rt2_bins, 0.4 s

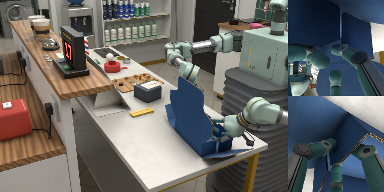R 457 -33 817, -6 14 -99, 11 98 14, 0, tips 0 -7 145, 3 6 145, -6 6 146. L 504 172 850, 28 -60 -75, 59 72 -35, 10, tips 0 -1 146, 16 -9 108, -16 -10 108. Base. Camera 1259 970 1531, -43 -80 -42, -88 47 0

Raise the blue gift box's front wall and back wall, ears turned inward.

0 130 130 136 128 128 128 247 128 109 139 148 143 145 106 142 145 128 128 127 128 126 128 236 128 128 128 128 128 128 128 128 128 128 128 128
